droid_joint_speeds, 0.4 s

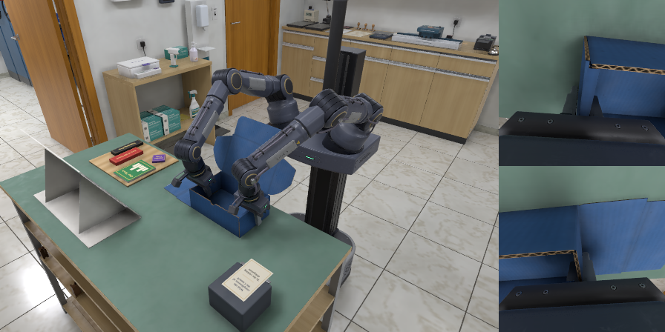R joints -6 73 -5 50 -13 79 13, 575 -137 19, -32 0 -95, -1 -100 0, 3. L joints -6 71 6 55 -24 73 22, 574 97 18, -23 0 -97, 0 -100 0, 14. Torso joints 576. Base. Camera 1248 633 770, -65 -55 -53, -64 76 0

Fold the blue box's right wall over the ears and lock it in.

[-0.01, -0.06, 0.00, 0.05, 0.00, -0.04, 0.01, 0.72, 0.00, -0.01, 0.00, 0.01, 0.00, -0.01, 0.00, 0.87, 0.001, 0.000, 0.000, 0.000]
